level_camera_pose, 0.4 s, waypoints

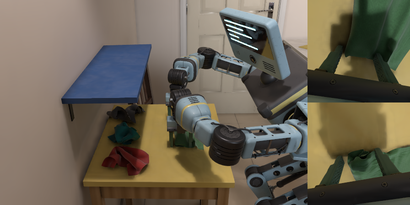R 84 700 1268, 0 100 -1, 100 0 -6, 65. L 81 701 1042, -1 100 -1, 100 1 -6, 65. Base. Camera 715, -2 44 90, 100 5 0
R521675567500600499600500494065 L520675511499600499600501494065 B500500500

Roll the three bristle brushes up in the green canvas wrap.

R521676567 L520676511
